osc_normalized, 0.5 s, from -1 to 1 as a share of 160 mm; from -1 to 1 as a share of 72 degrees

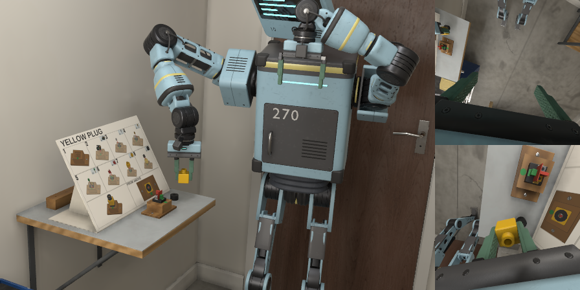R 324 -346 98, 0 1 -100, 30 -96 -1, 35. L 364 27 464, 1 0 -100, 0 100 0, 110. Base. Camera 1971 245 714, -92 -27 -27, -29 96 5

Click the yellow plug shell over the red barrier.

[0.426, -0.202, 0.084, 0.003, -0.007, 0.622, 0.53, 0.000, 0.000, 0.000, 0.000, 0.000, 0.000, -1.00, 0.000, 0.000, 0.000]
